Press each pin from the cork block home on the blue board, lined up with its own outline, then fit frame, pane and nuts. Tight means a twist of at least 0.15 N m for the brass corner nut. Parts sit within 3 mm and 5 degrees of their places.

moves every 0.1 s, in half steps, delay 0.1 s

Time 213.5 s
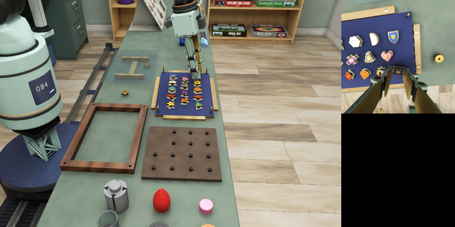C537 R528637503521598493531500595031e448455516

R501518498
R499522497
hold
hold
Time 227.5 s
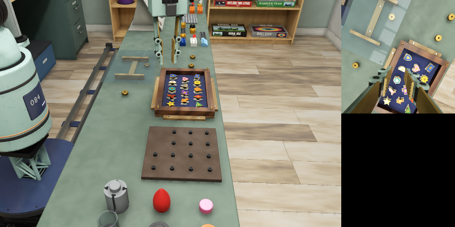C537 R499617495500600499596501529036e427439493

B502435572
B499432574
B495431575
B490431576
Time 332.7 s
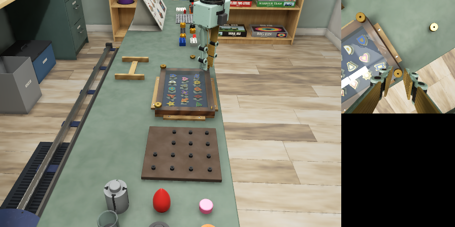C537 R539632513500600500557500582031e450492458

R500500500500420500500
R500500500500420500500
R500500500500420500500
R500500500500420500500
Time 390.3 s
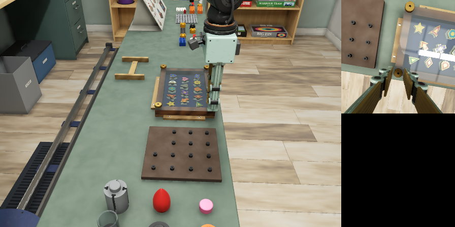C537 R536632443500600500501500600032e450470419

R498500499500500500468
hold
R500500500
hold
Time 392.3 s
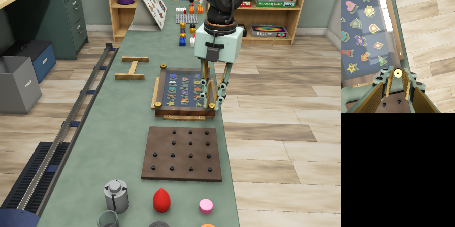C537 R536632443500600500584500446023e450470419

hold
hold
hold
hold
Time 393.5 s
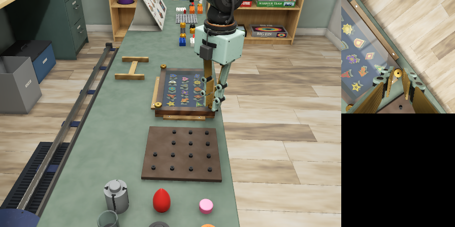C537 R536632443500600500563500422031e450470419

hold
R500498500
R500486500
R500470500
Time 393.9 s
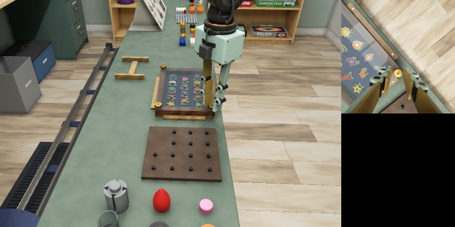C537 R536631443500600500562500422033e449470419

R499448502
R496434505
R481418516
R464412531500500500517
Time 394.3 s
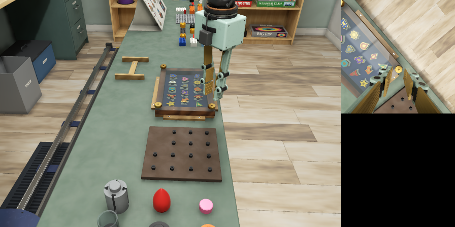C537 R534617444500600500562500422033e442462418

R445422547
R434442557
R433460559
R442472552
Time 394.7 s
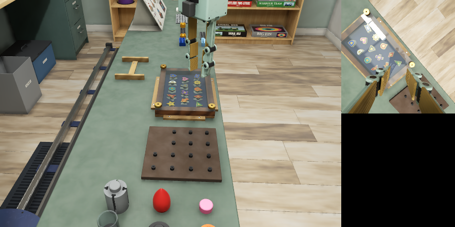C537 R521603456502600500562499422050e428451422

R460484536
R474490522
R487496510
hold
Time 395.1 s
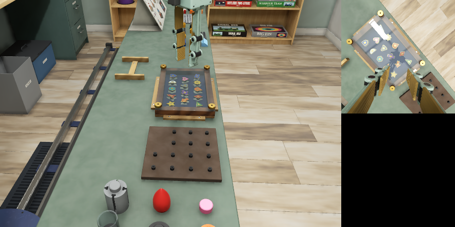C537 R514600461501600500562499422050e424449424

hold
hold
hold
hold
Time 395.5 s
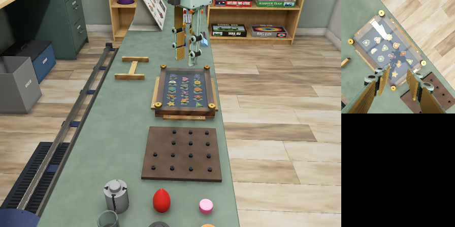C537 R514600462501600500562500422050e424449424

hold
hold
hold
hold
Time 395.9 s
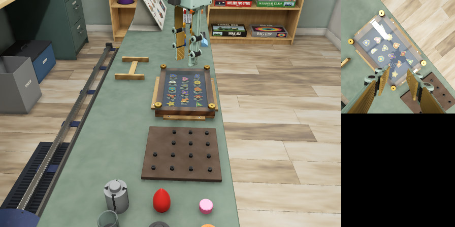C537 R514600462500600500562500422050e424449424

hold
hold
hold
hold
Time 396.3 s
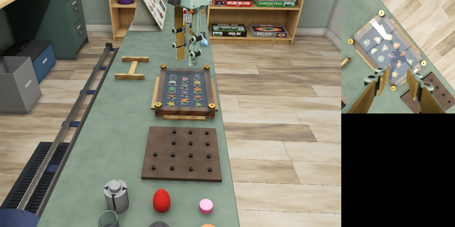C537 R514601462500600500562500422050e424449424

done
